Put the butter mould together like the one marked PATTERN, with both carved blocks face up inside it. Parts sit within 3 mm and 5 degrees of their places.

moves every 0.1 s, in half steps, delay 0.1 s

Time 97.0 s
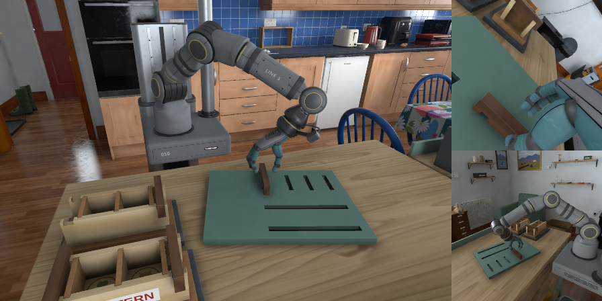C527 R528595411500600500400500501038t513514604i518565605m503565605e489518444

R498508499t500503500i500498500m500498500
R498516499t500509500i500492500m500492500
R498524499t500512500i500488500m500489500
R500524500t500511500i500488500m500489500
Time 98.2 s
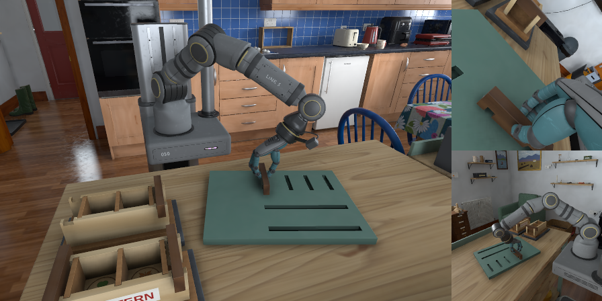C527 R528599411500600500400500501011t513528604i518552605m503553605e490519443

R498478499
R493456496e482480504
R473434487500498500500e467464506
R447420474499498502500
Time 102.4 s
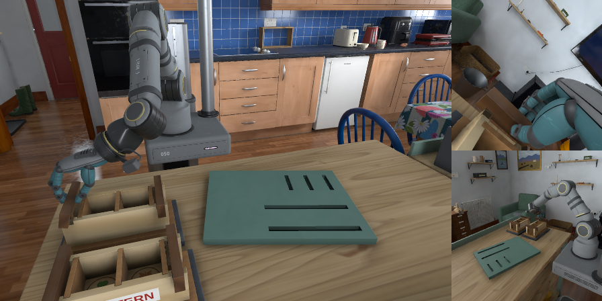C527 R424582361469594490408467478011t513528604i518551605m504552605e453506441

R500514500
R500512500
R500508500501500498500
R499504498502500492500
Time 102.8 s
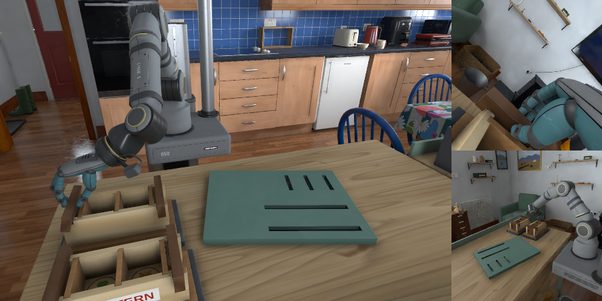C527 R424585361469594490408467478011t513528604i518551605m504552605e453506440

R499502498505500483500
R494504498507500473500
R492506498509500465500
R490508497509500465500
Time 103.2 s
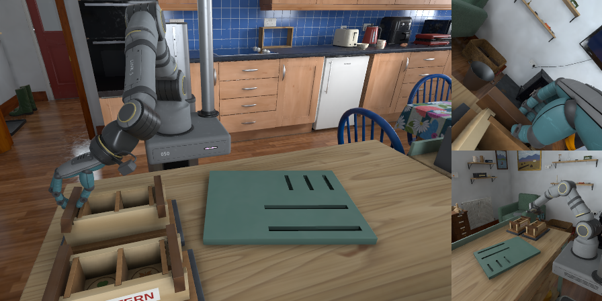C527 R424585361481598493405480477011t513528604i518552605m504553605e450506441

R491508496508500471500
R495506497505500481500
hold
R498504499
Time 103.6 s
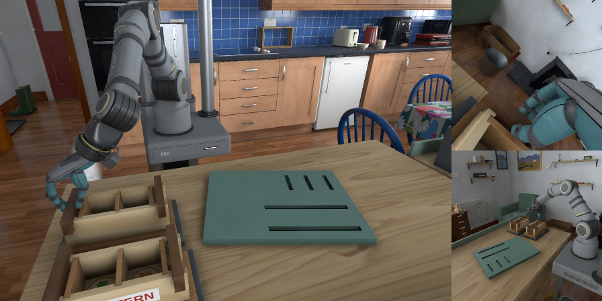C527 R423586361495600496403494477011t513528604i518552605m504553605e447506441

hold
hold
R498502499502500501500t501506498i499495498m500498499
Rt499500500i500499500m500499500
Rt500499500i500501500m500501500
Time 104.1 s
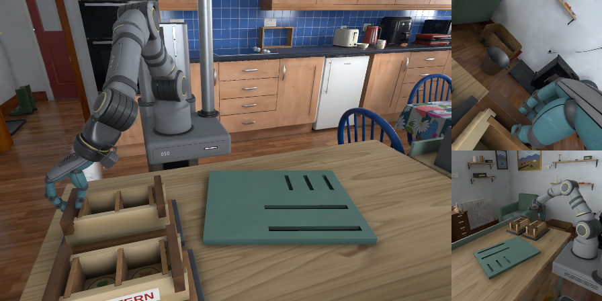C527 R423586361495600497403495476012t512528604i518552605m504553605e446506441

R500502500t500498500i500502500m500502500
R500502500t500498500i500502500m500503500
R500496500t500497500i500503500m500503500
R500478500t500489501i500508500m500508500
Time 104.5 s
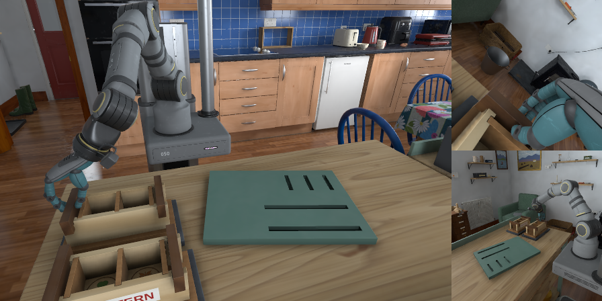C527 R423586361495600497403495476015t512527603i518554605m504555605e446506441

R501454502500498500500t500480501i500513500m500512500
R514426518500490500500
R529412539501478498500t500492500
R552420570502462499500t500499500
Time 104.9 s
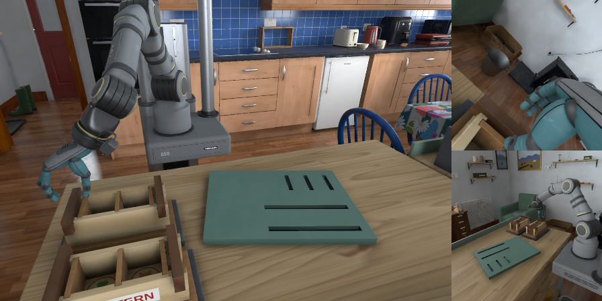C527 R424578362495600497404495474044t512510605i518566605m504567605e447503444

R571438593503448497500
R583454609505440495500
R586462614505438495500
R580466606507444496500
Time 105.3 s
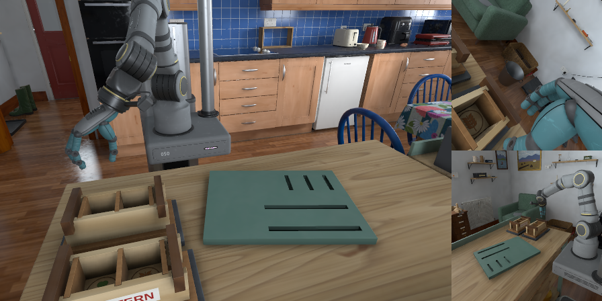C527 R438567380498600497418497443044t512511605i518567605m504568605e452491470

R572470596505452497500
R557476573505468497500
R543482555502482499500
R525490531
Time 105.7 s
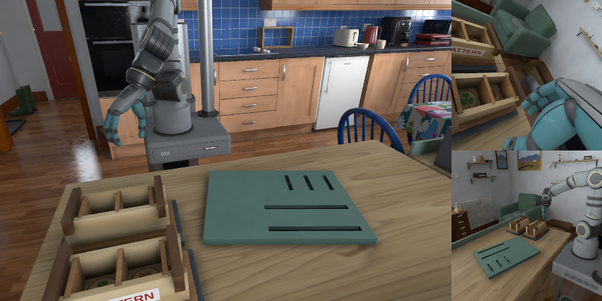C527 R448562394500600499432499426044t512511605i518567605m504568605e457490489

hold
hold
hold
hold
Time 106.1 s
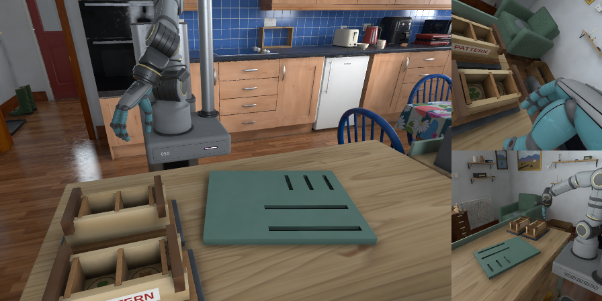C527 R450562396500600500433500426044t512511605i518567605m504568605e458490491

hold
hold
hold
R499500498
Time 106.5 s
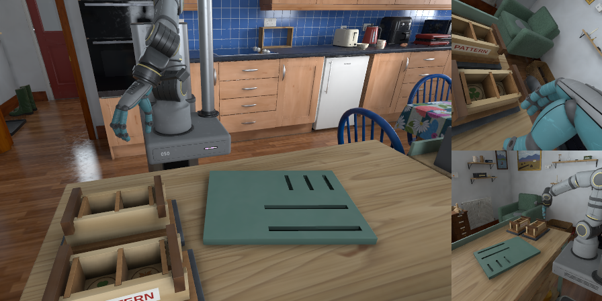C527 R450562396500600500433500426044t512511605i518567605m504568605e458490491

hold
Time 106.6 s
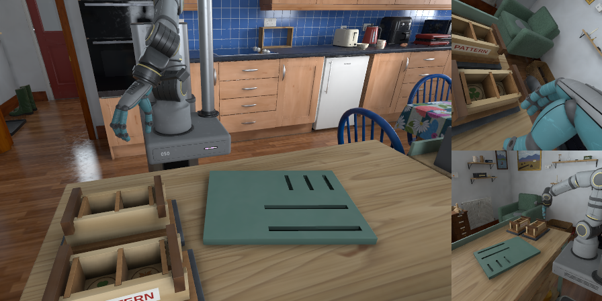C527 R450562396500600500433500426044t512511605i518567605m504568605e458490491

hold
hold
hold
R501500498
done
